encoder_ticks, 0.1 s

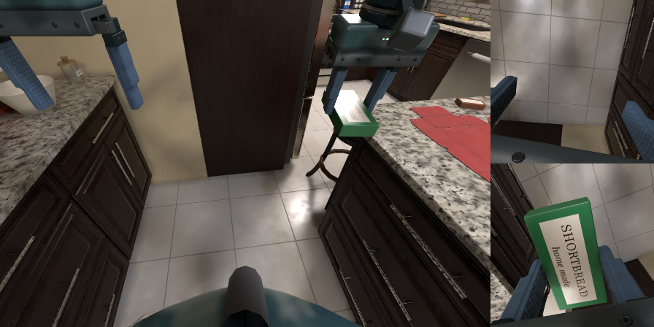R joints 123 42 -95 103 -68 99 -118, 428 -170 1184, 11 0 -99, 1 100 0, 53. L joints 118 47 -77 106 -60 115 -112, 364 202 1228, 0 0 -100, 0 100 0, 110. Torso joints 415. Base. Head 0 43. Camera 111 0 1348, 73 0 -68, 0 -100 0
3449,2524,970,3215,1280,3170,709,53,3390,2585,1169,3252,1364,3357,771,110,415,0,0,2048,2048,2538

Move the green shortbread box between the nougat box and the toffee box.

3448,2524,970,3213,1280,3170,707,43,3390,2584,1169,3251,1364,3357,771,110,415,34,16,1994,2048,2537
